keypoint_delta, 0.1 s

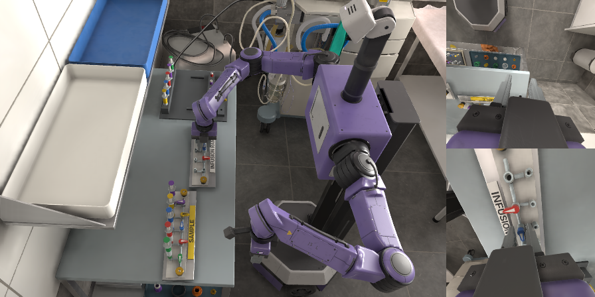R -32 1109 905, 0 100 0, -100 0 0, 23. L 137 997 424, 0 100 0, -12 0 -99, 38. Camera 1159, 3 78 63, 100 -4 0

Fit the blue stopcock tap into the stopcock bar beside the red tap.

R500500500506500500496500499 L500500500
